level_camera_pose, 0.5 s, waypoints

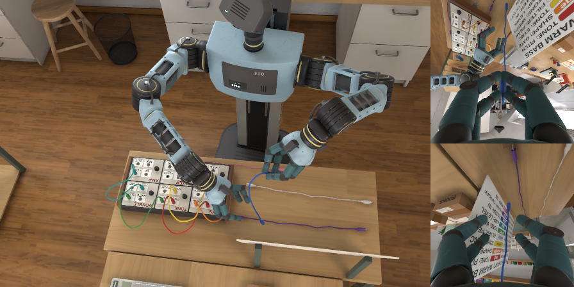R -19 1177 419, 59 75 -31, 46 0 89, 46, tips 19 -31 131, 19 31 131, -19 31 131, -19 -31 131. L 76 930 425, -61 75 -24, 38 0 -93, 0, tips 19 4 131, 19 -7 131, -19 -8 130, -19 10 130. Base. Camera 1383, -7 87 48, 100 8 0
R495794355559575469546500589046t500500500i500500500m500500500r500500500 L519732356439575476538500407000t500500500i500500500m500500500r500500500 B500500500

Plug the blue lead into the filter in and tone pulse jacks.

L517713356438574475538500407000t499491496i500514493m500511495r500490496
